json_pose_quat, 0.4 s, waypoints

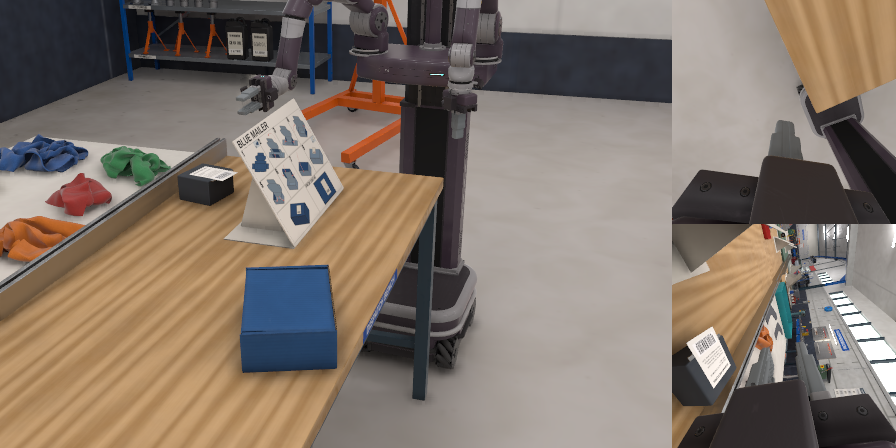R 631 -370 257, 98 -13 -12, 12 -1 99, 30. L 413 201 169, 0 0 -100, -57 -82 0, 0. Base. Camera 2485 629 821, -85 -33 -41, -36 93 -1
{"right": {"position": [0.631, -0.370, 0.257], "rotation": [0.499, 0.563, 0.494, 0.435], "gripper": 0.030}, "left": {"position": [0.413, 0.201, 0.169], "rotation": [0.002, -0.955, 0.298, 0.002], "gripper": 0.000}, "base": [0.000, 0.000, 0.000]}

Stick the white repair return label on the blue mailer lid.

{"right": {"position": [0.639, -0.365, 0.092], "rotation": [0.517, 0.542, 0.483, 0.453]}, "left": {"rotation": [0.001, -0.955, 0.298, 0.002], "gripper": 0.001}}
